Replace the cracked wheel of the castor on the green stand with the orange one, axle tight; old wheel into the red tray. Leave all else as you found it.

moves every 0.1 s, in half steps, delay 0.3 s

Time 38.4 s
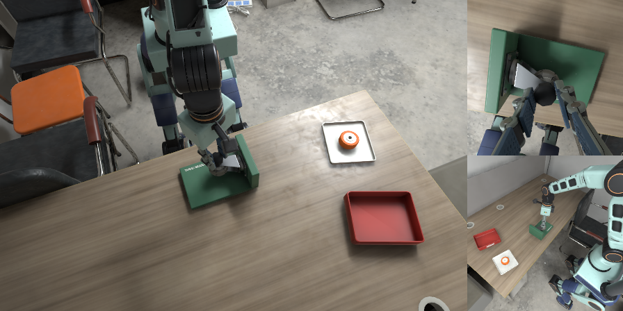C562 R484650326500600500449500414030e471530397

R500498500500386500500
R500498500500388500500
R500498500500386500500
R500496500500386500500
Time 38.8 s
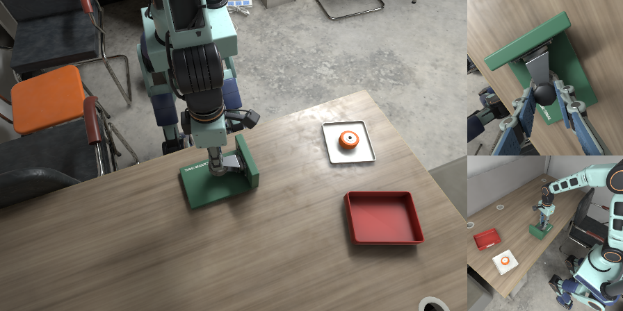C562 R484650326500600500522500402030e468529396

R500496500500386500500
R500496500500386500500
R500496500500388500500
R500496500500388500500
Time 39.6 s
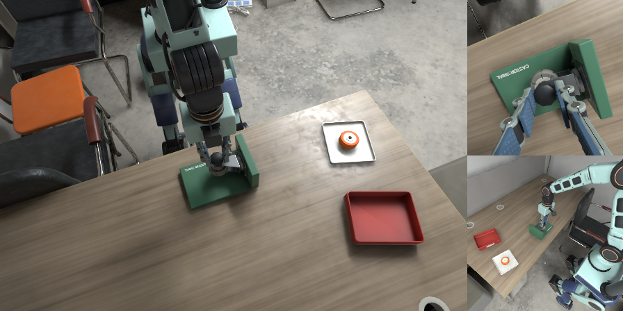C562 R484650326500600500589500545030e459529394

R500494500500386500500
R500494500500388500500
R500494500500386500500
R500494500500386500500
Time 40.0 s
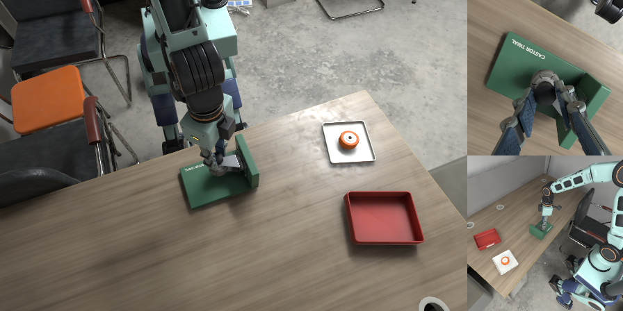C562 R484650326500600500536500593030e456529393

R500494500500386500500e473504492
R500492500500386500500
R500492500500386500500
R500492500500388500500
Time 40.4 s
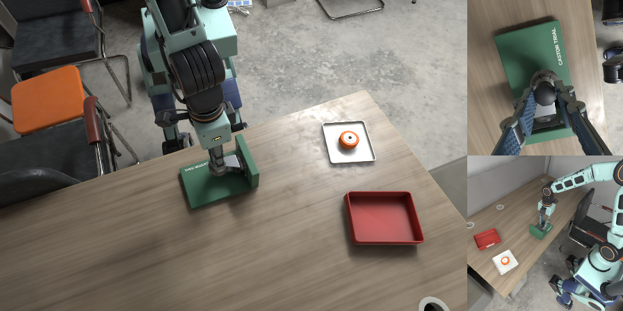C562 R484650326500600500444500583030e450530391

R500494500500386500500
R500494500500386500500
R500494500500394500500
R500494500500434500500
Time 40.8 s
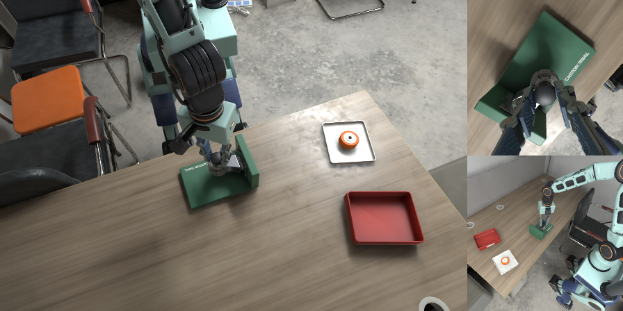C562 R484650326500600500403500523030e446531390

hold
hold
R500494500500500500500
hold
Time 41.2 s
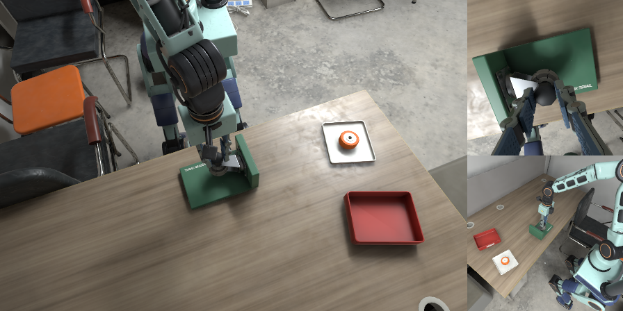C562 R484650326500600500408500462030e441533388

R500494500500500500510
hold
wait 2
R500502500500508500500
R499502502500548500500
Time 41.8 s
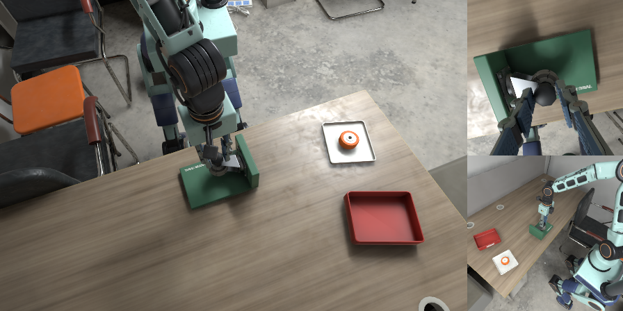C562 R484649326500600500408500462039e441533388

R499502502500590500500
R502502501500608500500
R502502501500612500500
R500502500500614500500
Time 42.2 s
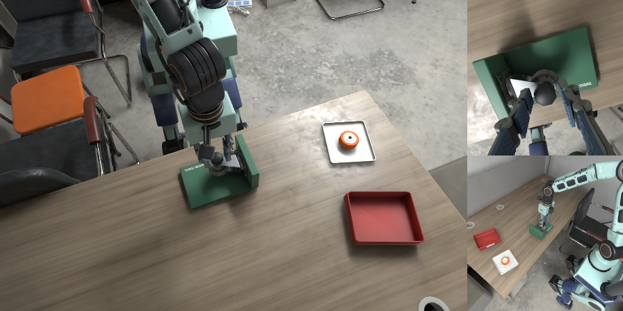C562 R484649326500600500403500476040e442532388

R500502500500614500500
R500502500500612500500
R500502500500614500500
R499500502500614500500
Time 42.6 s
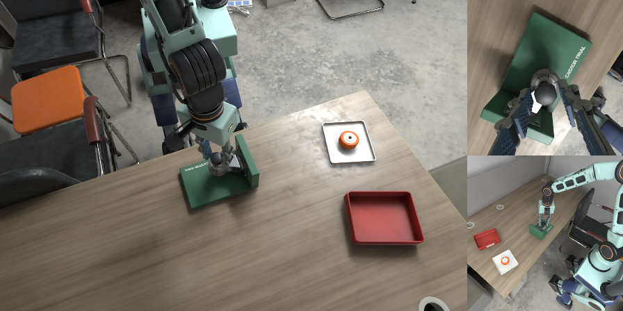C562 R484650326500600500417500556040e448531390

R500500500500614500500
R500500500500614500500
R500500500500612500500
R500500500500614500500
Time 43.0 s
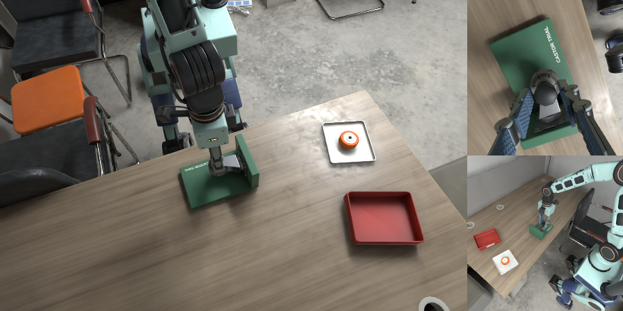C562 R484650326500600500488500599040e453530392

R500500500500614500500
R500500500500614500500
R502500501500612500500
R500500500500612500500
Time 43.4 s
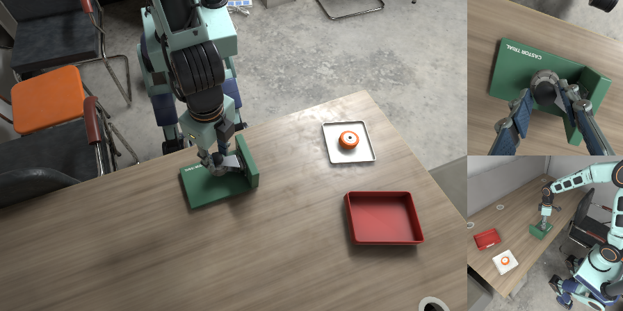C562 R484650326500600500575500567040e459529394

R500500500500612500500
R500500500500614500500
R500500500500614500500
R500500500500614500500
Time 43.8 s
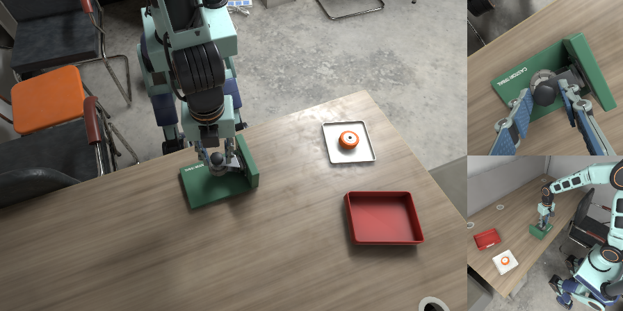C562 R484650326500600500599500488040e463529395

R500500500500614500500
R500500500500612500500
R500500500500612500500
R500500500498614499500
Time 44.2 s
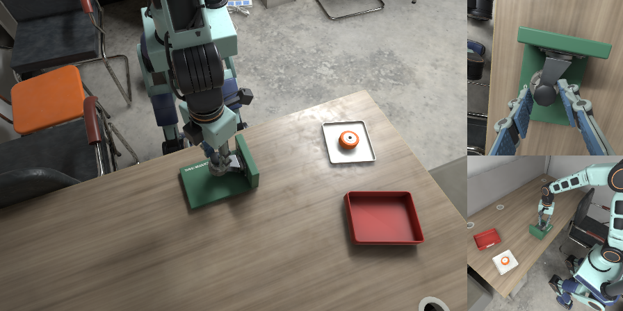C562 R484650326500600500556500417040e467529396

R500500500500614500500
R500500500500612500500
R500500500500612500500e513502505
R499500502500612500500
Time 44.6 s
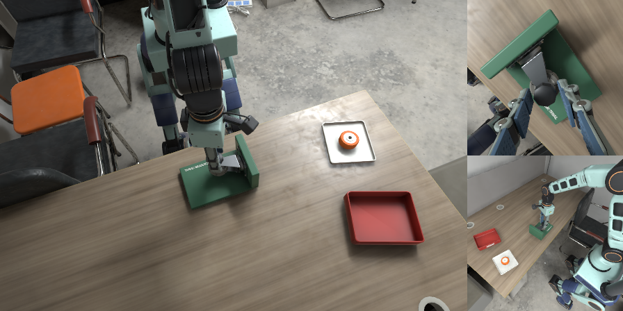C562 R484650326500600500485500401040e470530397

R500500500500606500480
R502500501500566500500
hold
hold
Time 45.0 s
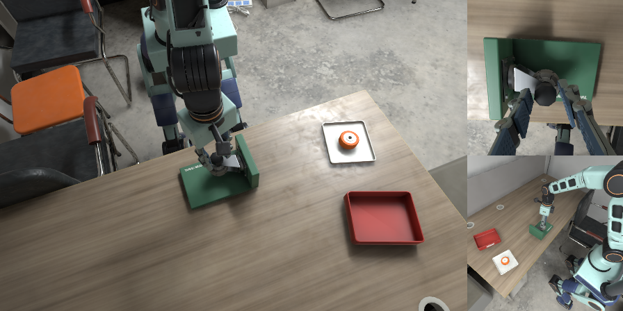C562 R483650326500600500415500447040e474530398

hold
hold
R502500501500500500500
hold
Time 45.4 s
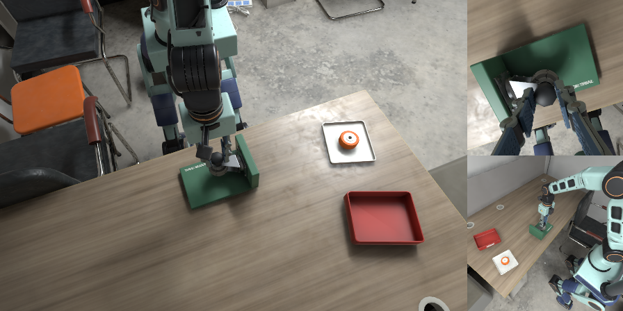C562 R484650326500600500404500473030e475530398

hold
R500500500500452500500
R500500500500406500500
R500500500500388500500
R500498500500388500500
R502498501499386502500
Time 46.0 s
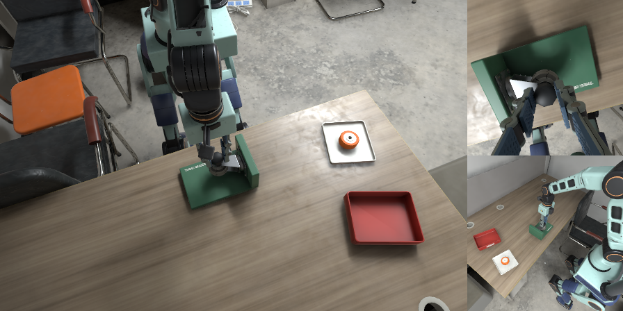C562 R484650326500600500413500451030e474530398

R502498501499384502500
R500498500500386500500
R500498500500386500500
R500498500500386500500
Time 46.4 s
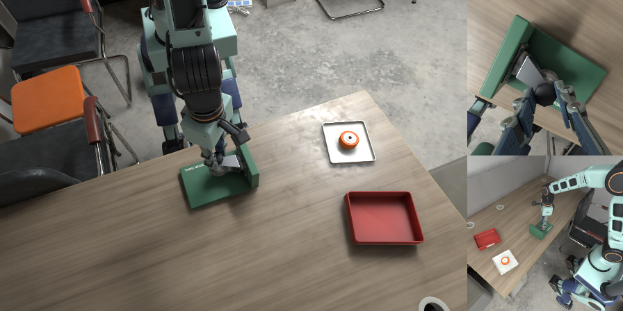C562 R484650326500600500479500402030e469530397

R500498500500388500500
R500498500500386500500
R500496500500386500500
R500496500500386500500
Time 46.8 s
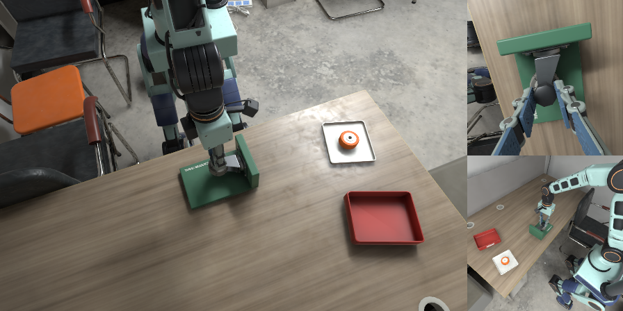C562 R484650326500600500551500414030e466529396

R500496500500386500500
R500496500500388500500
R500496500500388500500
R500496500500386500500
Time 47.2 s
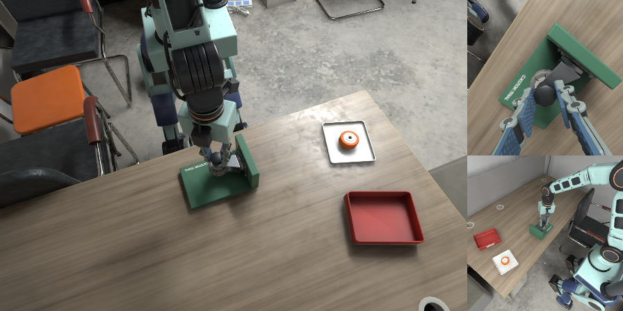C562 R484650326500600500600500493030e461529395

R500494500500386500500
R500494500500386500500
R500494500500386500500
R500494500500388500500
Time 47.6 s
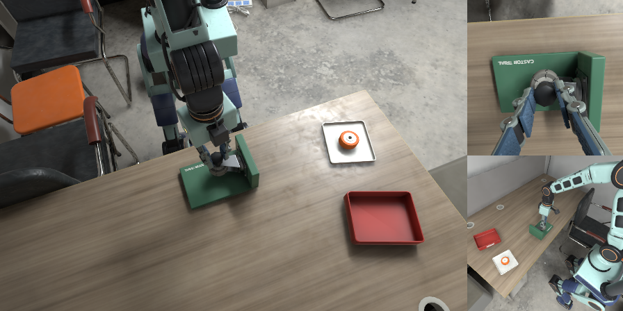C562 R484650326500600500571500571030e458529394

R500494500500386500500
R500494500500388500500
R500494500500386500500
R500494500500386500500e471506491
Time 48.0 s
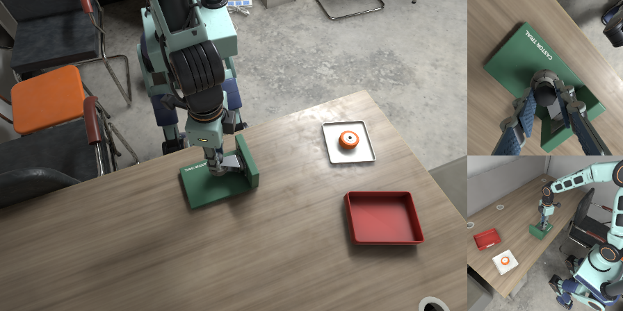C562 R484650326500600500494500600030e453530392

R500494500500388500500
R500494500500386500500
R501494498500386500500
R500494500500388500500
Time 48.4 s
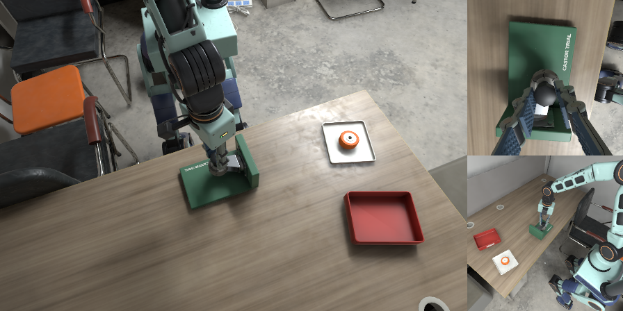C562 R484650326500600500427500569030e449531391

R500494500500394500500
R500498500500434500500
hold
hold
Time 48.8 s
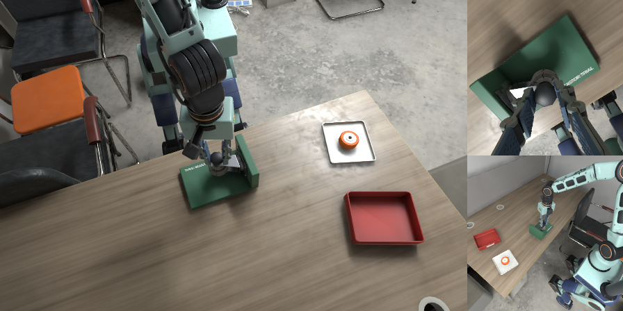C562 R484649326500600500402500480030e442533388

R500500500500500500500
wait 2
R500504500
R500506500500500500514
hold
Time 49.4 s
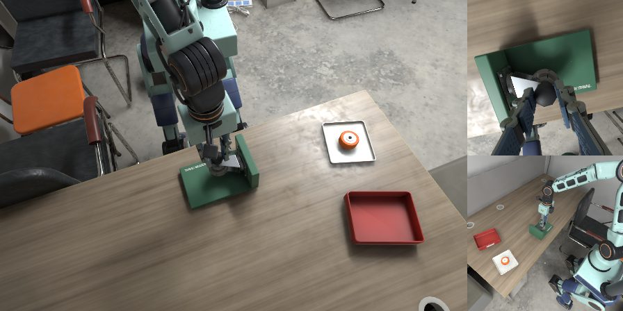C562 R484649326500600500408500462030e441533388

R500502500
hold
R500500500498502499500
R499500502487516495500
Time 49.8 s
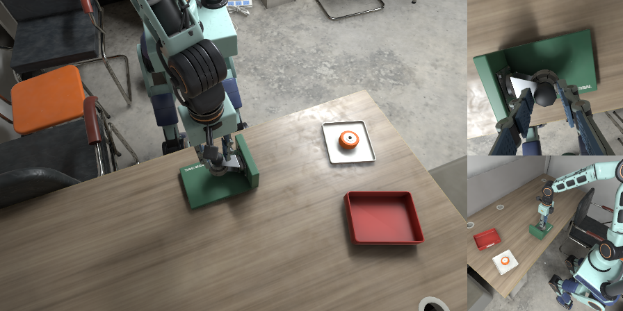C562 R484650326500600500408500462043e441533387

R500498504473530492500
R500498504465538492500
R501498503463540493500
R501498503463538496500
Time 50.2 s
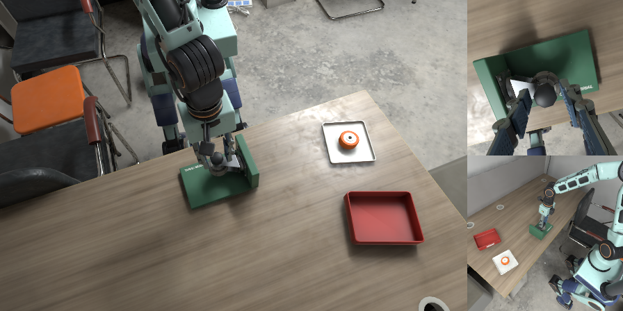C562 R484650326503599490404500472044e443530394

R500498504466536500500
R501500503470534502500
R503500504471532503500
R503498504472530505500
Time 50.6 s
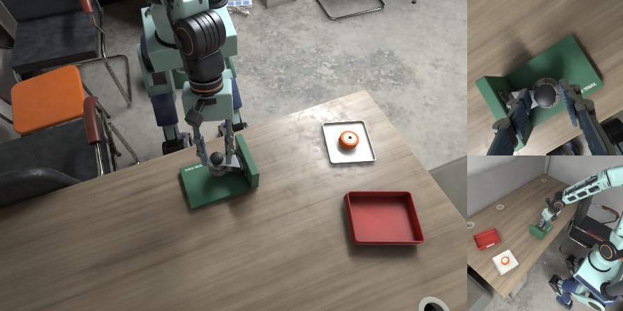C562 R484650327501594466400500498044e450525405

R504498502474528506500
R503500499477526505500e532506488
R501500498485518503500
hold
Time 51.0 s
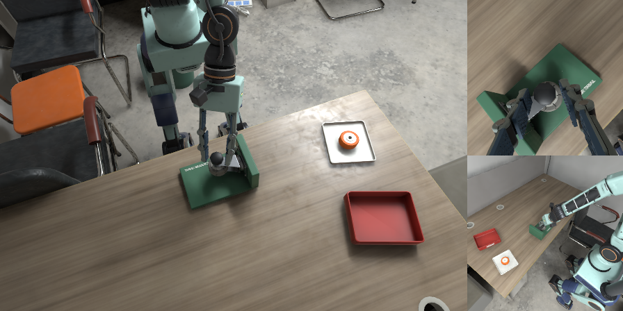C562 R484650328489585448402499520044e458523410

R500500500498502499500
R500500500
hold
hold
